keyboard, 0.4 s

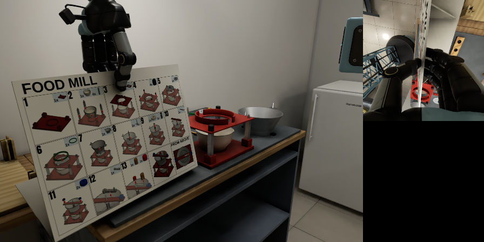R -150 96 621, 13 99 -11, -75 17 64, 0, tips 0 -15 175, 30 6 176, 0 5 177, -30 4 177. Base. Camera 393, 0 29 96, 100 0 0

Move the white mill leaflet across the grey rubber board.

> f7
